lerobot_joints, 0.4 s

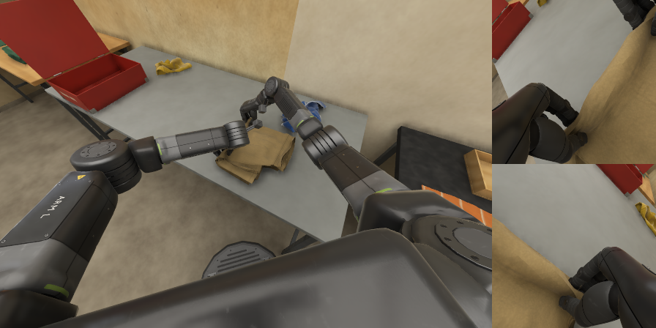R joints 61 16 -32 41 63 -68 -51, 655 -181 54, 1 0 -100, 60 80 0, 2, tips 21 36 124, 22 55 127, 1 51 126, -12 47 122, -28 49 109. L joints 75 2 -95 80 38 -91 105, 509 -49 54, 0 0 -100, -92 -40 0, 2, tips 18 -37 124, 22 -55 126, 9 -53 127, -13 -49 122, -27 -49 109. Torso joints 316. Base. Head -14 54. Camera 75 -19 596, 54 -14 -83, -25 -97 1
{"right_j1.pos": 60.9, "right_j2.pos": 15.7, "right_j3.pos": -32.5, "right_j4.pos": 40.7, "right_j5.pos": 63.1, "right_j6.pos": -67.6, "right_j7.pos": -50.7, "right_grip.pos": 2, "right_thumb_x.pos": 20.6, "right_thumb_y.pos": 36.3, "right_thumb_z.pos": 123.9, "right_index_x.pos": 21.8, "right_index_y.pos": 54.7, "right_index_z.pos": 126.9, "right_middle_x.pos": 1.2, "right_middle_y.pos": 51.3, "right_middle_z.pos": 125.6, "right_ring_x.pos": -12.4, "right_ring_y.pos": 47.1, "right_ring_z.pos": 121.7, "right_little_x.pos": -27.9, "right_little_y.pos": 49.1, "right_little_z.pos": 109.2, "left_j1.pos": 74.5, "left_j2.pos": 2.1, "left_j3.pos": -95.1, "left_j4.pos": 79.5, "left_j5.pos": 38.1, "left_j6.pos": -90.5, "left_j7.pos": 105.3, "left_grip.pos": 2, "left_thumb_x.pos": 18.3, "left_thumb_y.pos": -37.0, "left_thumb_z.pos": 123.7, "left_index_x.pos": 21.7, "left_index_y.pos": -55.3, "left_index_z.pos": 125.8, "left_middle_x.pos": 8.7, "left_middle_y.pos": -53.0, "left_middle_z.pos": 126.5, "left_ring_x.pos": -12.6, "left_ring_y.pos": -48.6, "left_ring_z.pos": 122.4, "left_little_x.pos": -27.2, "left_little_y.pos": -49.1, "left_little_z.pos": 109.1, "t1.pos": 316.4, "forward.pos": 0.0, "left.pos": 0.0, "turn_left.pos": 0.0, "pan.pos": -14.3, "tilt.pos": 54.4}

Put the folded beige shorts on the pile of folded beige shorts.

{"right_j1.pos": 61.5, "right_j2.pos": 15.1, "right_j3.pos": -32.5, "right_j4.pos": 39.2, "right_j5.pos": 63.1, "right_j6.pos": -67.2, "right_j7.pos": -51.3, "right_grip.pos": 0, "right_thumb_x.pos": 19.1, "right_thumb_y.pos": 60.3, "right_thumb_z.pos": 111.9, "right_index_x.pos": 19.8, "right_index_y.pos": 39.2, "right_index_z.pos": 119.4, "right_middle_x.pos": 3.7, "right_middle_y.pos": 49.3, "right_middle_z.pos": 122.6, "right_ring_x.pos": -13.4, "right_ring_y.pos": 54.1, "right_ring_z.pos": 122.7, "right_little_x.pos": -29.9, "right_little_y.pos": 57.6, "right_little_z.pos": 110.7, "left_j1.pos": 74.5, "left_j2.pos": 2.4, "left_j3.pos": -95.0, "left_j4.pos": 79.4, "left_j5.pos": 38.2, "left_j6.pos": -90.3, "left_j7.pos": 104.9, "left_grip.pos": 0, "left_thumb_x.pos": 18.8, "left_thumb_y.pos": -60.0, "left_thumb_z.pos": 112.2, "left_index_x.pos": 20.2, "left_index_y.pos": -45.3, "left_index_z.pos": 120.3, "left_middle_x.pos": 4.7, "left_middle_y.pos": -48.5, "left_middle_z.pos": 122.5, "left_ring_x.pos": -13.1, "left_ring_y.pos": -55.6, "left_ring_z.pos": 122.9, "left_little_x.pos": -29.2, "left_little_y.pos": -56.1, "left_little_z.pos": 110.6, "t1.pos": 316.3, "forward.pos": 0.0, "left.pos": 0.0, "turn_left.pos": 0.0, "pan.pos": -14.3, "tilt.pos": 54.4}
